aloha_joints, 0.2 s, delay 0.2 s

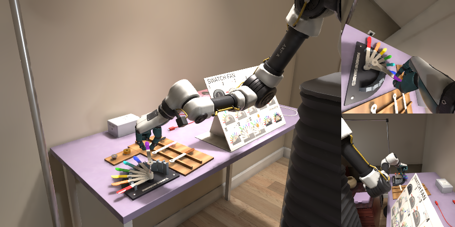R joints -2 28 97 -7 -70 33, 416 -477 89, -10 -27 -96, 87 -49 5, 2, tips 15 34 124, 16 59 125, 7 44 71, -10 41 62, -21 39 57. Torso joints 444. Base. Camera 858 232 508, -57 -75 -34, -79 61 -1
[-0.027, 0.484, 1.697, -0.125, -1.214, 0.567, 0.02, 0.015, 0.034, 0.124, 0.016, 0.059, 0.125, 0.007, 0.044, 0.071, -0.010, 0.041, 0.062, -0.021, 0.039, 0.057, 0.444, 0.000, 0.000, 0.000]

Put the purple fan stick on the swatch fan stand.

[-0.018, 0.483, 1.667, -0.128, -1.190, 0.566, 0.00, 0.015, 0.037, 0.123, 0.016, 0.056, 0.125, 0.006, 0.044, 0.071, -0.010, 0.041, 0.062, -0.021, 0.039, 0.058, 0.444, 0.000, 0.000, 0.000]
